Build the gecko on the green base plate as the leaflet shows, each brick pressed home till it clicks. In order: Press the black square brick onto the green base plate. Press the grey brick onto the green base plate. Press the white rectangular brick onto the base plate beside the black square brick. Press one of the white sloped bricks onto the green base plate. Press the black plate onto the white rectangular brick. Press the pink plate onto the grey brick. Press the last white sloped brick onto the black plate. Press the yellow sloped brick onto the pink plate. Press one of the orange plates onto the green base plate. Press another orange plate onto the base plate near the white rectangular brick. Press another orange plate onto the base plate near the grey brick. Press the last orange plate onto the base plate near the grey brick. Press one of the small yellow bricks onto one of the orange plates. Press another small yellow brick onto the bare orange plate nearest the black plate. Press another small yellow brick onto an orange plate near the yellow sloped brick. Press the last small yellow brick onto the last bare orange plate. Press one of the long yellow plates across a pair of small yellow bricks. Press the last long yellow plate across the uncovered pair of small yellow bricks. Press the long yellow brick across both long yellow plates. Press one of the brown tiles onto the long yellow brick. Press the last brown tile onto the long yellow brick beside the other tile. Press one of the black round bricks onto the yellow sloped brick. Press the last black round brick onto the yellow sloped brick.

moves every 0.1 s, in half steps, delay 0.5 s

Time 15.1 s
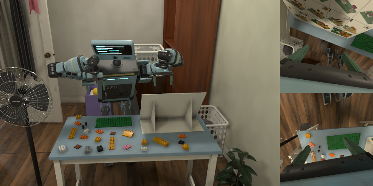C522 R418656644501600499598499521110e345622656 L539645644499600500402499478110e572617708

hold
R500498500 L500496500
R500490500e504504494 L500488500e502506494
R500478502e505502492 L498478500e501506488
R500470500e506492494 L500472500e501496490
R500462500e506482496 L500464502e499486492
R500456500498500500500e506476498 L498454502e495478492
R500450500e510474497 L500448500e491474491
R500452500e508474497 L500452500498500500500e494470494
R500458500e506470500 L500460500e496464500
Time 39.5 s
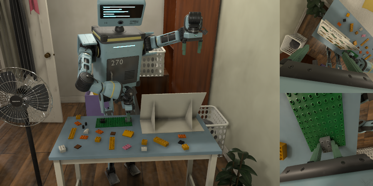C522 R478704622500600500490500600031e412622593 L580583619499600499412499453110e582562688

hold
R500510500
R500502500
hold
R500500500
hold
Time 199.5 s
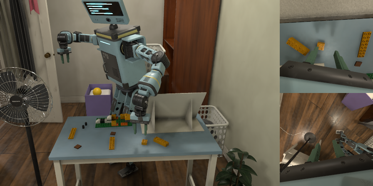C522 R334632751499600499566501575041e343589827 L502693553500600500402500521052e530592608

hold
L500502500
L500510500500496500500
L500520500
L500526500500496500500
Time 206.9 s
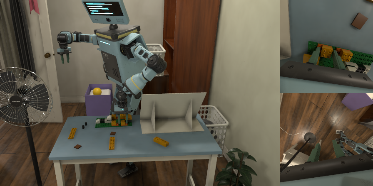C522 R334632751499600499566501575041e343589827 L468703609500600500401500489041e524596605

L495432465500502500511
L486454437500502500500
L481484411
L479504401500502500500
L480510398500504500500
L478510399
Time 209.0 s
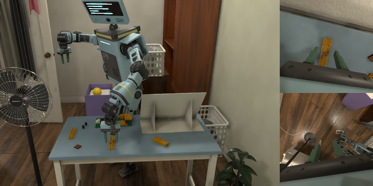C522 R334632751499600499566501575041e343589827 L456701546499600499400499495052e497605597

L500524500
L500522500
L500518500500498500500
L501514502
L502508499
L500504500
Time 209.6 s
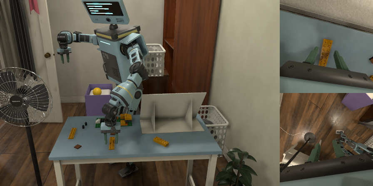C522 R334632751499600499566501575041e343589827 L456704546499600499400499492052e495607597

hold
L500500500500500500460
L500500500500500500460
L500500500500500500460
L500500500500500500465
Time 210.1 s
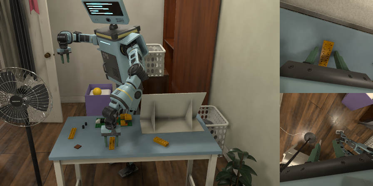C522 R334632751499600499566501575041e343589827 L456707546499600499400499491052e494609598

hold
hold
hold
hold
L499474509
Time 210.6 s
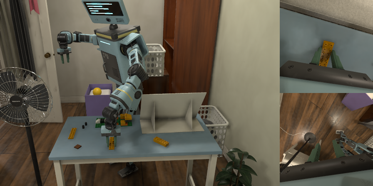C522 R334632751499600499566501575041e343589827 L456707546499600499400499491031e494609598

L499450524
L499444554
L498456584
L496466600
L496474607502498499500
L497478608
L497478608
L495478609
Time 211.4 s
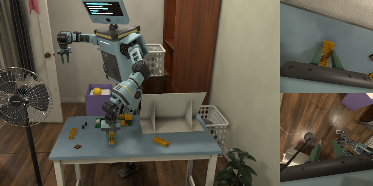C522 R334632751499600499566501575041e343589827 L456698554499600499400499491031e506601598

L495478609
L495480609502498499500
L498488606
L498506589
L497526565
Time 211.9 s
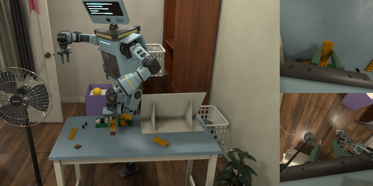C522 R334633751500600499566501575041e343589827 L455692580500600499400500490031e517596601

L498536535e477510492
L498534511
L498520501
L503510501500500500500
hold
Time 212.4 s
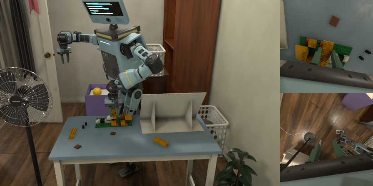C522 R334632751499600499566501575041e343589827 L454689609500600499401500489031e519597602

hold
L497502499
L496504500500498500500
L494506500
L493508498
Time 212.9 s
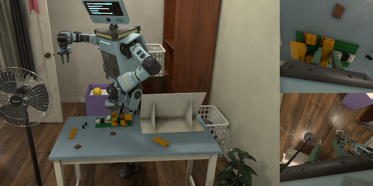C522 R334633751500600499566501575041e343589827 L453695612500600499401500489031e516598601

L496510500
L498510501
L500508500
L500506500
L500506500
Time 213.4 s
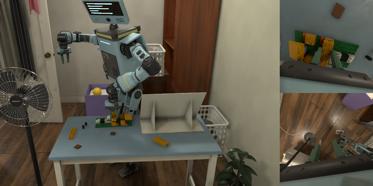C522 R334632751499600499566501575041e343589827 L452696612500600499401500489031e515599601

L500506500
L500506500
L500508500
hold
hold
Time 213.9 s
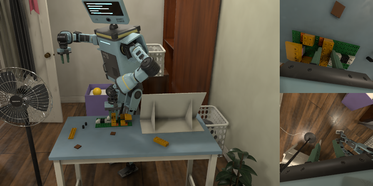C522 R334632751499600499566501575041e343589827 L452698612500600499401500488031e514600601

L500504500
L500500500
hold
L499500498500500500510
L499500498500500500508
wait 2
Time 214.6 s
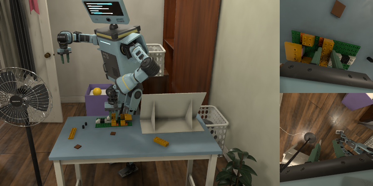C522 R334633751500600499566501575041e343589827 L452699612500600499401500489031e514600601

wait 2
L500478500
L501460502
L499468509
L498488518500500500461
L497498527
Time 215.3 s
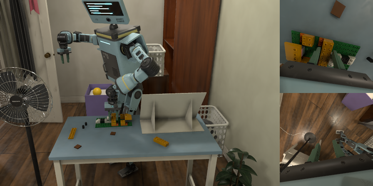C522 R334632751499600499566501575041e343589827 L452699612500600499401500489039e514600601

L498500533
L497500527
L498500518
hold
L501502502
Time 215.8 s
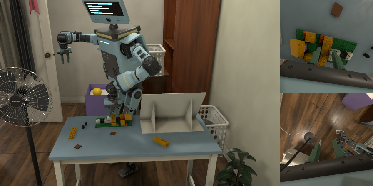C522 R334632751499600499566501575041e343589827 L452693614500600499401500488024e516598601

L500512500
L500520500
L500520500
L500514500
L500512500
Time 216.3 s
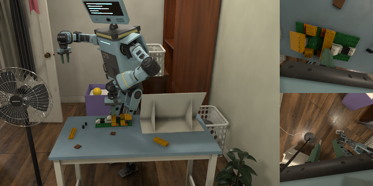C522 R334632751499600499566501575041e343589827 L451693619500600499401500488000e515599601

L500514500
L500520500
L500526500
L500524500
L500520500
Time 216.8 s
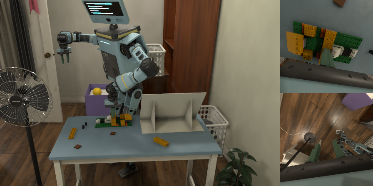C522 R334632751499600499566501575041e343589827 L451697619500600499401500488000e513600600

L500512500
L500502500
L500500500
hold
hold
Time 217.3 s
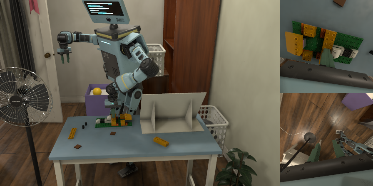C522 R334633751500600499566501575041e343589827 L451697619500600499401500488000e513601600

hold
L499472496
L494448490
L478446466
L463460442
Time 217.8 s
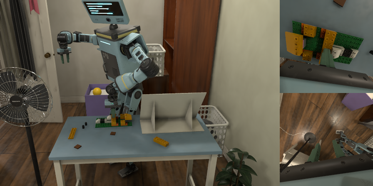C522 R334632751499600499566501575041e343589827 L451697619500600499401500489000e513601600

L458476435e474490488
L463492443
L479510467
L493520488
L500518500
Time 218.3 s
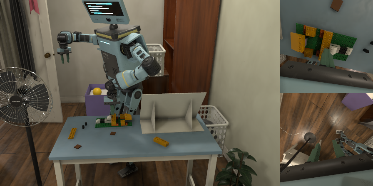C522 R334632751499600499566501575041e343589827 L448688614500600499401499489000e514597601

hold
hold
hold
B504498500
B514492499
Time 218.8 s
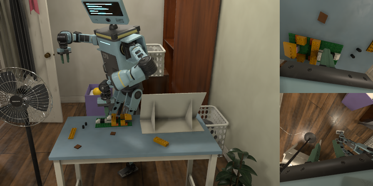C522 R334632751499600499566501575041e343589827 L442689604500600500401500489000e509598599

B524486498
B528484497
B522487498
hold
hold
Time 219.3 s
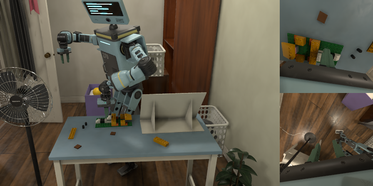C522 R333632751499600499566501575041e341589827 L440689604499600499401499489000e507598598

hold
hold
hold
hold
hold
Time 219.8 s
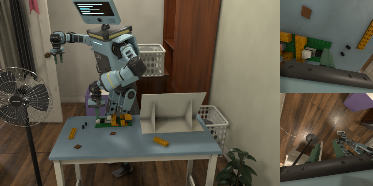C522 R320633751500600499566501575041e331589827 L427689604500600499401500489000e495598597

hold
hold
hold
L484486487500500500540
L465476471500500500540
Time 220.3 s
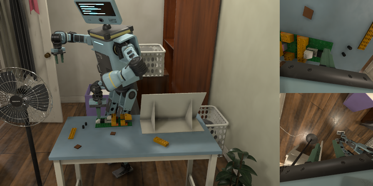C522 R322633751500600499566501575041e331589827 L429689604500600499401500489000e496598597

L445484453500500500540
L431502443500502500539
L421512436
L421516436e417514492
L423518436e415514497
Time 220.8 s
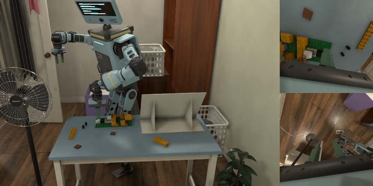C522 R322632751499600499566501575041e331589827 L425686601500600499401500489013e494598597

L425518435e415518501
L427522439500502500500
L430528442
L442534452
L458540465
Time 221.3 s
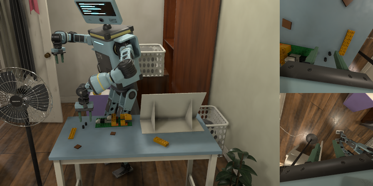C522 R322632751499600499566501575041e331589827 L405689584500600500401500490052e474601594

L478538483
L493530492
L501518497
hold
hold
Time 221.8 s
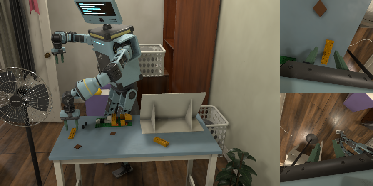C522 R322632751499600499566501575041e331589827 L389697570500600501400500491052e452609599

hold
L500510500
L503520501
L503526501
L502522499
L498518501
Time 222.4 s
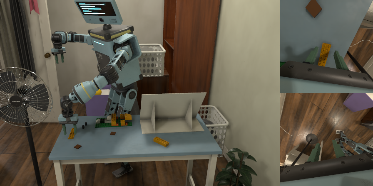C522 R322632751499600499566501575041e331589827 L388701569500600500400500491052e450612600

L500514500
L501508502
L500504500
hold
hold
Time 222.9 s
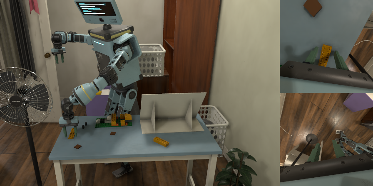C522 R322633751499600499566501575041e331589827 L388706570500600500400500491052e448615602

hold
L500500500500502500460
L500500500500502500460
L500500500500500500460
L500500500500500500467
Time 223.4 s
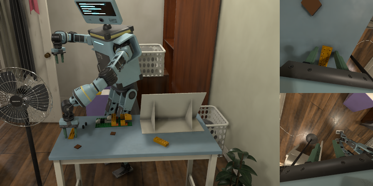C522 R322632751499600499566501575041e331589827 L388708570500600500400500491052e448616602

hold
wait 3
L508474503
L521450511e544458474
L550448523500498500500e576448468
L580462540
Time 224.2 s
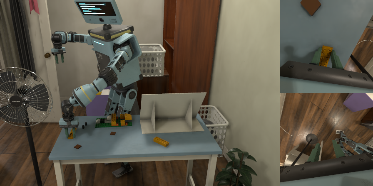C522 R322632751499600499566501575041e331589827 L388708570500600500400500492031e448616602

L595474546
L594478549
L594482549
L596484548502498499500
L596484548
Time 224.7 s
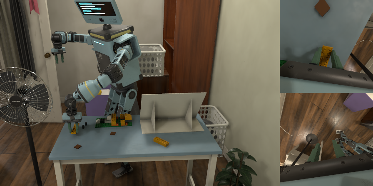C522 R322633751500600499566501575041e331589827 L398698575500600499400500491031e463607596

L599484549
L596484548
L596484548
L594484549
L596484548500498500500
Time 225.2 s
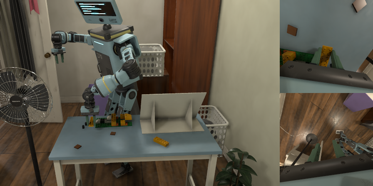C522 R322633751500600499566501575041e331589827 L421693586500600499401500490031e485602595

L596488548
L591496546e570472548
L572514536
L549530526502498499500
L527536515
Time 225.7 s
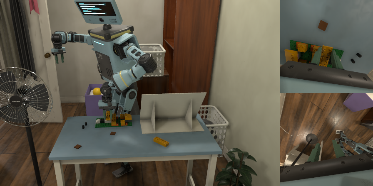C522 R322633751500600499566501575041e331589827 L450688601500600499401499489031e515592605

L508532503
L500520500
hold
hold
hold
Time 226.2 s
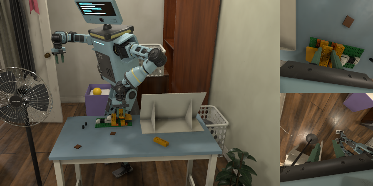C522 R322633751499600499566501575041e331589827 L467693610500600500401500488031e525588612

L503502501
L504504500
L507506502
L507508502
L506510500
L502510499
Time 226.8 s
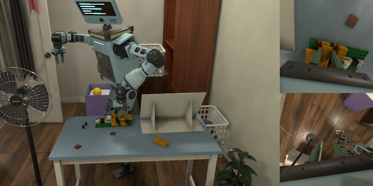C522 R322632751499600499566501575041e331589827 L467696610500600500401500488031e524589611

L500508500
L500506500
L500506500
L500506500
L500506500
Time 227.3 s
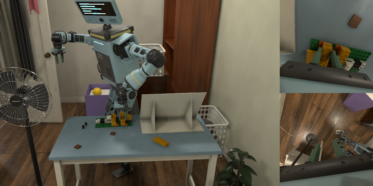C522 R322632751499600499566501575041e331589827 L468698610500600500401500488031e523589611

L500508500
hold
hold
L500504500
L500500500
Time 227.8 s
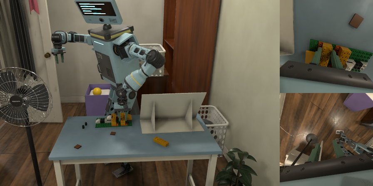C522 R322632751499600499566501575041e331589827 L468699610500600500401500488031e522590610

hold
L500500500500500500510
L500500500500500500508
hold
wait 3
L500478500
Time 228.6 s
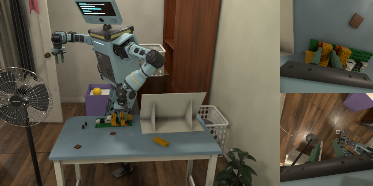C522 R322632751499600499566501575041e331589827 L468699610500600500401500488039e522590610

L501458502
L499466513
L498488527500500500461
L494498541
L494500550
L496500540
L499500524
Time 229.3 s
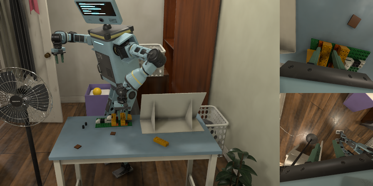C522 R322632751499600499566501575041e331589827 L469694610500600500401500488039e526587613

hold
L499502503
L498512501
L501520502
L500518500
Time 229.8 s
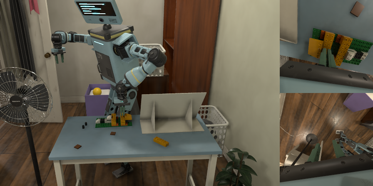C522 R322633751499600499566501575041e331589827 L467693620500600500401500488000e525588612

L500514500
L500512500
L502514499
L502522499
L502526499
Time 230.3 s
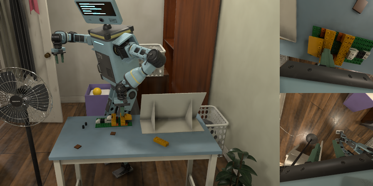C522 R322632751499600499566501575041e331589827 L467695621500600500401500488000e523589611

L502524499
L502522499500502500500
L502512499
L502504499
L502500499
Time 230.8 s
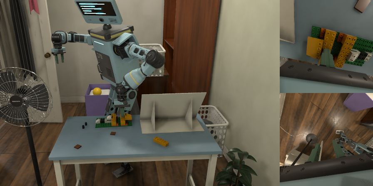C522 R322633751499600499566501575041e331589827 L467697621500600499401500488000e522590610

L502500499500500500500
hold
hold
L500474500
L502446493e535480529
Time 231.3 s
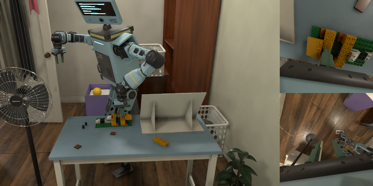C522 R322633751500600499566501575041e331589827 L467697621500600499401500489000e522590610

L508434471e548472541
L516440447e545474543
L523462420e531480531
L526486406e515492516
L525504400500496500500
L528514401499492498540
